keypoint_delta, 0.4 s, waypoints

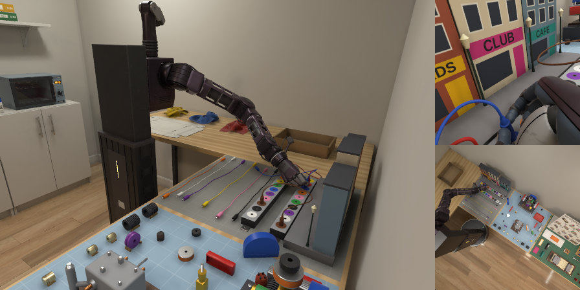R 333 445 830, 77 62 -11, -11 -5 -99, 2, tips 15 29 90, 15 49 91, 6 38 53, -8 37 47, -18 35 42. Base. Camera 490, 1 35 94, 100 -3 0

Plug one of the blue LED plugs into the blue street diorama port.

R500504500500499496501500505t501517490i503485490m500500500r500500500l501499501 B500500500
